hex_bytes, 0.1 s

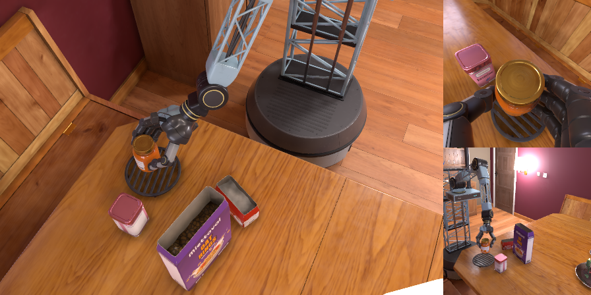R -250 1038 623, -69 66 -28, -38 -1 93, 63, tips 0 -44 175, 30 38 178, 0 42 178, -30 37 178. Camera 1962, -3 85 52, 100 4 0

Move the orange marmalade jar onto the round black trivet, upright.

77D823888800800800AFC800800800800800800800800800800800800
